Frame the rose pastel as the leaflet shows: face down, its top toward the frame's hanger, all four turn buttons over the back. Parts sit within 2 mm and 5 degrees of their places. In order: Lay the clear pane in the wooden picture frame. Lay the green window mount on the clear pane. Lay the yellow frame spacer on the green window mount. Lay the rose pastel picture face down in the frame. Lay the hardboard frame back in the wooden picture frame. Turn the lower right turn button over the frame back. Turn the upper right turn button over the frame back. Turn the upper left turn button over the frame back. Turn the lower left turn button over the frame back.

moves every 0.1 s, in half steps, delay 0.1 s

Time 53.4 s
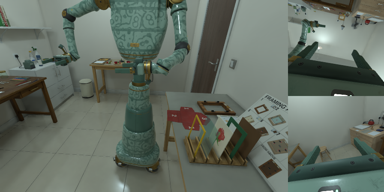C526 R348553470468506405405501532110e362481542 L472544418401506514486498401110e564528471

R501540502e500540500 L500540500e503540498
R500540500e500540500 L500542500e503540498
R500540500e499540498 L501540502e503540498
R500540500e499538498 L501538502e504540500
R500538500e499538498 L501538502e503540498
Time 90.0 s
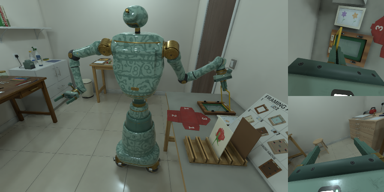C526 R348624470468506405405501532110e360550536 L661601482528590467405530501004e590591524

L503500501500500500500
hold
L500500500
hold
Le502486524
Le504468553
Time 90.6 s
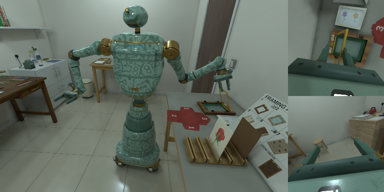C526 R348624470468506405405501532110e360550536 L661601482528590467405530501040e591591524

L498500501e506456563
Le507448565
L498502501e509442561
Le510442554
L494502501498500501500e507448544
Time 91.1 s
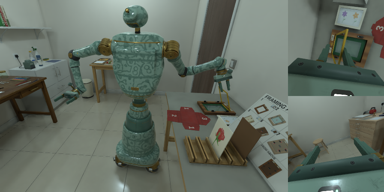C526 R348624470468506405405501532110e360550536 L661601482528590467405530501040e593576542

L482508501e492476527
L469518502
L453530501
L441540501
L438548500
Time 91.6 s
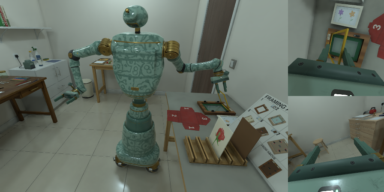C526 R348624470468506405405501532110e360550536 L653606482528590467405530500040e584577548

L443552500e436540497
L450558501
L454562500e442528496
L463562500
L471558502
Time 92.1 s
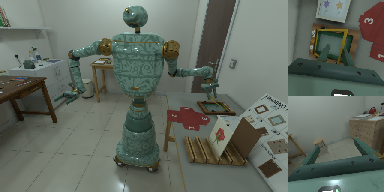C526 R348624470468506405405501532110e360550536 L639621482528590467405530501040e568586546

L480550502
L488538500
L491526500
L491516500
L491506500
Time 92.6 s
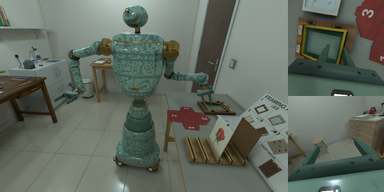C526 R348624470468506405405501532110e360550536 L634632482528590467405530501040e562589544

L491494500
L489478501
L489466501e500492509
L494468501
L495474498
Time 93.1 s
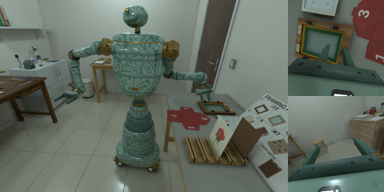C526 R348624470468506405405501532110e360550536 L632628483528590467405530501040e561588546

hold
L500496500
hold
hold
L495494487503512501506
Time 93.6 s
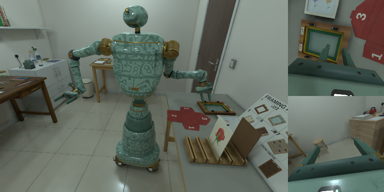C526 R348624470468506405405501532110e360550536 L631625482528590467405530501040e562587547

L487486468505526502519
L476478445510546501500
L468470426514564501515e595476490
L462464416517572502500e618468473
L460462412519576501506e629458457
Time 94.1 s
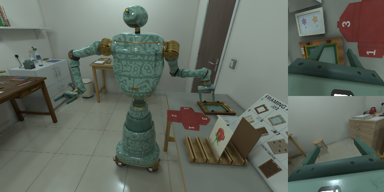C526 R348624470468506405405501532110e360550536 L625619466512594467415527546074e582581545

L459460411518580499500e631454440
L462460411517578497500e623452421
L463460410515578494500e612450405
L465460410513580490500e599446394
L466460411512578489500e582448385
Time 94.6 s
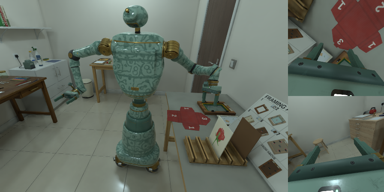C526 R348624470468506405405501532110e360550536 L615609444497598479464518591080e609571529

L468458410511578487500e566444378
L468458410508578486500e550444380
L469456409505578484500e537438383
L470458407502578483500
L470458407500576484500
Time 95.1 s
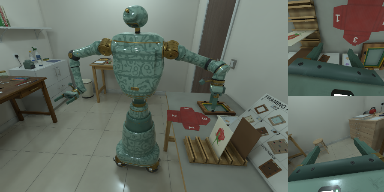C526 R348624470468506405405501532110e360550536 L607598420500600490538509592080e626555497

L469458405498576485500
L469462405494578485500
L469472400490580487500
L468484399489578488500e462390416
L466494400487574489500e456432422
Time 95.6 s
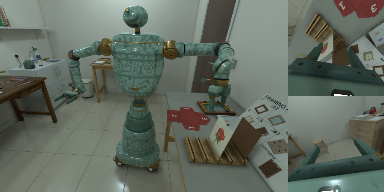C526 R348624470468506405405501532110e360550536 L598589391507598484593500536080e623519464

L465502405486570492500e459470431
L472504426488554495500
L481502451492536498500
L491500475495518498500
L498500492
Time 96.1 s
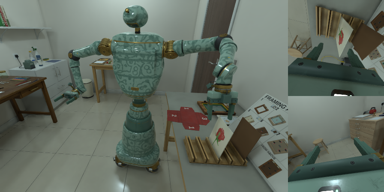C526 R348624470468506405405501532110e360550536 L592589374504597475600495494080e616513451

hold
L501500502498500501500
hold
L500502500
L503512501
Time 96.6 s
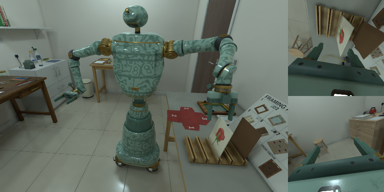C526 R348624470468506405405501532110e360550536 L592589374503596474600495494080e616514452

L506524503500498500494
L506536503
L504542503500500500486
L504532503
L501518502500500500460
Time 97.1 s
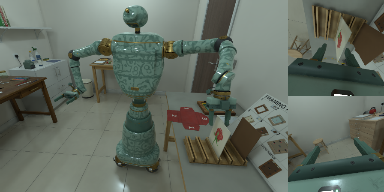C526 R348624470468506405405501532110e360550536 L593598374504596474600495494060e615516450

L501506502500500500460
L501502502499500498470
hold
L500498500500500500500
L500492500
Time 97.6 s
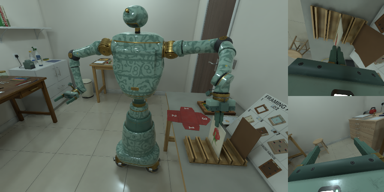C526 R348624470468506405405501532110e360550536 L593599374504596474600494495002e615516450

L498482501
L498468505
L499460514
L501464538
L503472567
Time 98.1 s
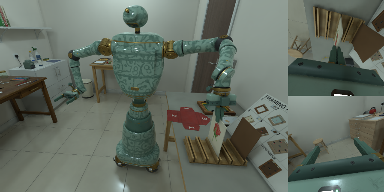C526 R348624470468506405405501532110e360550536 L593591378504596473600494494002e619515455

L506482593
L506490609503498501500
L508494612503490501500e536632604
L516496606502480499500
L535500595503460496500
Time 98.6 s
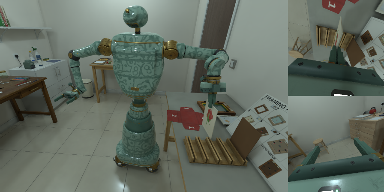C526 R348624470468506405405501532110e360550536 L595588406506596474600494502002e628542482

L545500585503440494500
L553502578505426493500
L557504573505418493500
L559504572506414494500
L558502575506414494500
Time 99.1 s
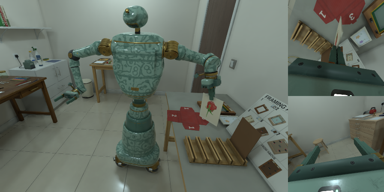C526 R348624470468506405405501532110e360550536 L609589427524596487577490564002e628550497

L558502578506414494500
L555502577507414496500e500486544
L552504576508416498500e497488539
L552504576508414498500e496488541
L549502575508414498500e497478543
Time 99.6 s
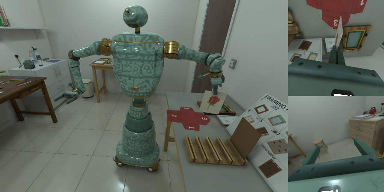C526 R348624470468506405405501532110e360550536 L623590447525596513509484598002e627547509

L549502575506414499500e493482545
L548502574507416501500e492486546
L547502572506416503500e489494541
L546502570506416503500e486504540
L544502569505418502500e484506541
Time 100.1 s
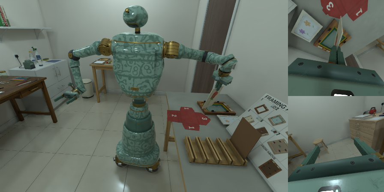C526 R348624470468506405405501532110e360550536 L634590465506595530442479579002e625544519

L541502564504422503500e485508534
L538502559504426503500e485506531
L529500543504444503500e490504519
L520500528503464501500
L510500513502484499500
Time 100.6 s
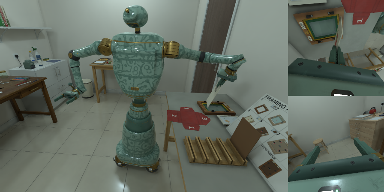C526 R348624470468506405405501532110e360550536 L644591480483594530408474529002e621546527

L502500503500494500500
hold
hold
L501506497
L499514494
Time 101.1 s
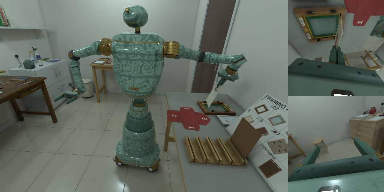C526 R348624470468506405405501532110e360550536 L644592481481594529406474524002e621546528

L499522494
L499526494e498514497
L498522497501498497500e499508498
L497516502501494497500e496508505
L492510507500486500500e494502510
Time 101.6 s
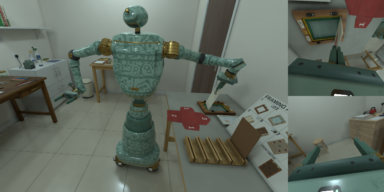C526 R348624470468506405405501532110e360550536 L644597480482594530406475523002e620549527

L489504509498480501500
L485500511500476500500
L484500509501476502500
L487500505501482502500
L490500503500488500500
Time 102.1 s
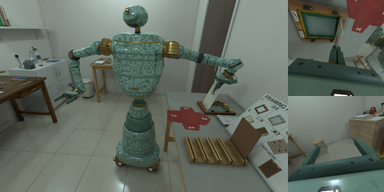C526 R348624470468506405405501532110e360550536 L640598482476594525403474503002e619549531

L493500504
L497500502500498500540
L497500499500500500540
L499500498500500500523
hold
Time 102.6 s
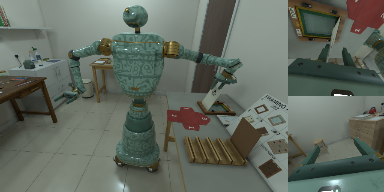C526 R348624470468506405405501532110e360550536 L639599482476594525403475501042e618548532

L503500501
L514506501
L531514498
L549528498e503534473
L562538500
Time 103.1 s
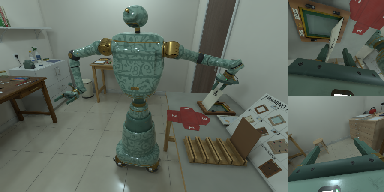C526 R348624470468506405405501532110e360550536 L644601482475594525403474501045e619550530

L565546498
L563552497e505538451
L555556499e504530454
L550562499e501530453
L543564499e495540450
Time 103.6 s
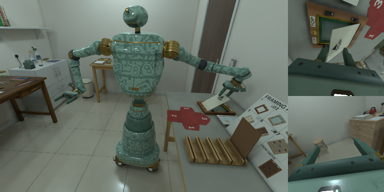C526 R348624470468506405405501532110e360550536 L660615482474593525404473500045e620560518

L534562499
L524554498
L516544500
L512532500
L509524500
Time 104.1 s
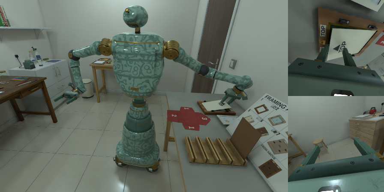C526 R348624470468506405405501532110e360550536 L667630482474593525404473501045e620568504

L509512500499500498500
L512500500
L512482500
L511468499
L507466501
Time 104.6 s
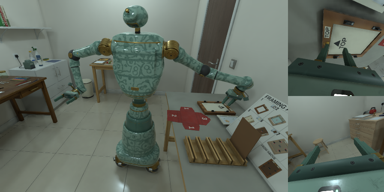C526 R348624470468506405405501532110e360550536 L669629482475594524403474501045e620567502

L504472500
L502484499
hold
L500498500
hold
L499498498
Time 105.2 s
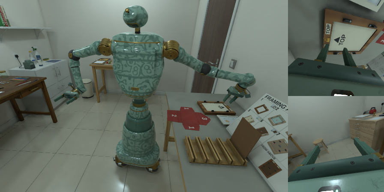C526 R348624470468506405405501532110e360550536 L670625482475594524403474501045e621565503

L490492487497500499500
L482484471495500498497
L468470447492498498500
L454458427486498496500
L447452415485500497500
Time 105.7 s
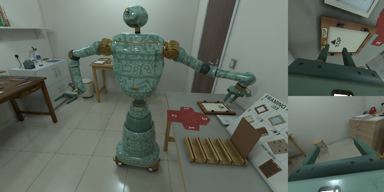C526 R348624470468506405405501532110e360550536 L667621475477595521403476501042e621565506

L443448408483498498500
L443446403483498498500
L443448403482498496497
L447452401482498496500
L448456396482498496500e510490460
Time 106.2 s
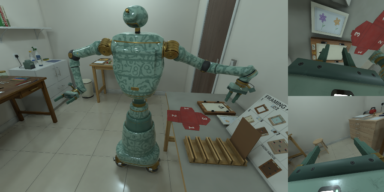C526 R348624470468506405405501532110e360550536 L653607451481598506402481503039e623560507

L451458392483498498500e509490451
L452458391482500496500e509486447
L455460392482500496500e508480445
L455460392482498496500
L459462390482498496500
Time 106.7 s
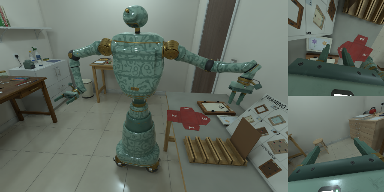C526 R348624470468506405405501532110e360550536 L640596422485598491401485505039e626556494

L460468389482498496500
L469476384481498495500
L475486383482498496500
L489494396482498496500
L503494407484498495500e475364420
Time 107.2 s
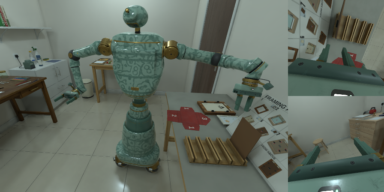C526 R348624470468506405405501532110e360550536 L629589392488597477401489506039e628538476

L504498417485498494500e464414424
L496502431489500497500e466460436
L500498456490500499500
L503496480
hold
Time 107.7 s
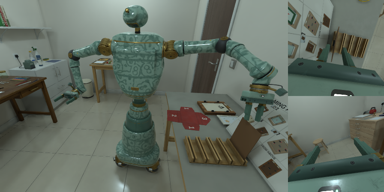C526 R348624470468506405405501532110e360550536 L629589373491594468400493506039e621517459

hold
hold
L496514497500500500497
L494528497501500497492
L491538496
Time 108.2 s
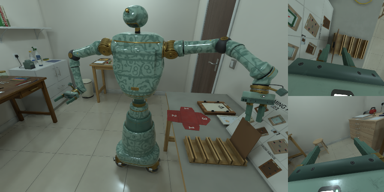C526 R348624470468506405405501532110e360550536 L628591372491594467400493506031e620518457

L489540497
L493530499
L498516501
L498506501
hold
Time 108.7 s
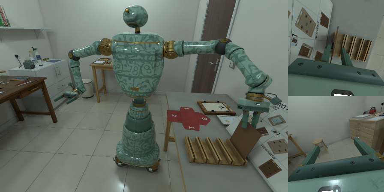C526 R348624470468506405405501532110e360550536 L627599372492594467400494506031e619519455

L500500500
L500500500500500500469
hold
hold
hold
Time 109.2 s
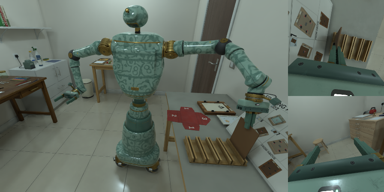C526 R348624470468506405405501532110e360550536 L627599371492594467400494506002e619519455

L501498502
L501492502
L501484502
L502470503
L504462511
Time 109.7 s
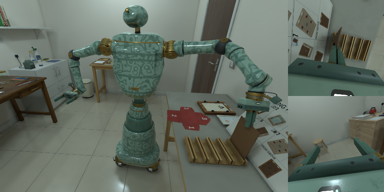C526 R348624470468506405405501532110e360550536 L627596372492594467400494506002e620518457

L507462533
L508468555
L503482567501500502500
L496494566e524660583
L496498566e502652568
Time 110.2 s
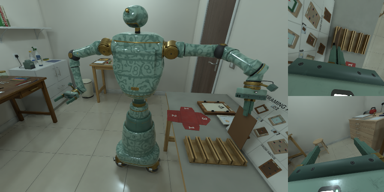C526 R348624470468506405405501532110e360550536 L627589384492594467400493506002e627528472

L510496586501500497500e491614574
L508494603
L510496616500502496500
L512496615500506491500
L512500615500506488500
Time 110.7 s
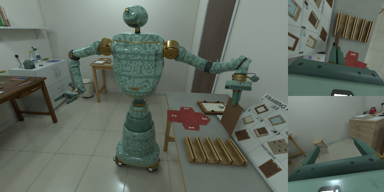C526 R348624470468506405405501532110e360550536 L630588412496594465400498508002e623562498

L512500615502508487500
L518502614502508487500
L525504610499508487500e457534582
L535506607499508487500e451536576
L544506606499508487500e448532566
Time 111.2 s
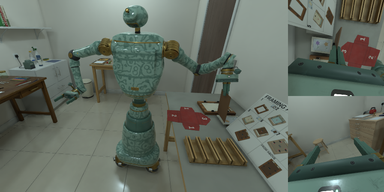C526 R348624470468506405405501532110e360550536 L635589442505593464402511514002e612573521

L549506603499508487500e446530556
L553506601498506485500e446530547
L555508602498506485500e447530537
L555508602498508485500e452528525
L551506598499508487500e460524515
